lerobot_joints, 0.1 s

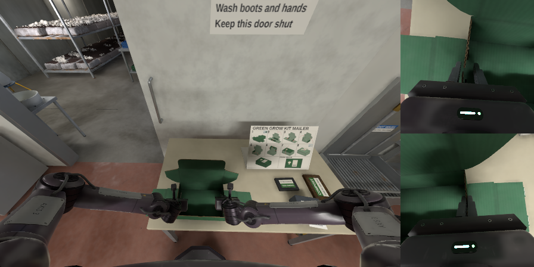R joints 46 43 -110 103 4 -59 101, 404 -128 58, 57 0 -82, -2 -100 0, 2. L joints 55 35 -119 97 -12 -53 122, 399 115 26, 49 -2 -87, -3 -100 1, 30. Torso joints 905. Base. Head 0 45. Camera 134 0 819, 71 0 -71, 0 -100 0
{"right_j1.pos": 46.0, "right_j2.pos": 43.1, "right_j3.pos": -109.6, "right_j4.pos": 103.4, "right_j5.pos": 4.2, "right_j6.pos": -59.4, "right_j7.pos": 101.5, "right_grip.pos": 2, "left_j1.pos": 55.3, "left_j2.pos": 35.2, "left_j3.pos": -119.2, "left_j4.pos": 97.1, "left_j5.pos": -11.6, "left_j6.pos": -53.3, "left_j7.pos": 122.1, "left_grip.pos": 27, "t1.pos": 904.6, "forward.pos": 0.0, "left.pos": 0.0, "turn_left.pos": 0.0, "pan.pos": -0.1, "tilt.pos": 44.8}

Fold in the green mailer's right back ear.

{"right_j1.pos": 45.5, "right_j2.pos": 42.9, "right_j3.pos": -108.5, "right_j4.pos": 102.4, "right_j5.pos": 2.5, "right_j6.pos": -58.6, "right_j7.pos": 102.0, "right_grip.pos": 3, "left_j1.pos": 55.0, "left_j2.pos": 34.6, "left_j3.pos": -120.1, "left_j4.pos": 96.5, "left_j5.pos": -10.3, "left_j6.pos": -54.0, "left_j7.pos": 121.7, "left_grip.pos": 21, "t1.pos": 903.8, "forward.pos": -0.1, "left.pos": 0.0, "turn_left.pos": 0.0, "pan.pos": 0.0, "tilt.pos": 44.8}
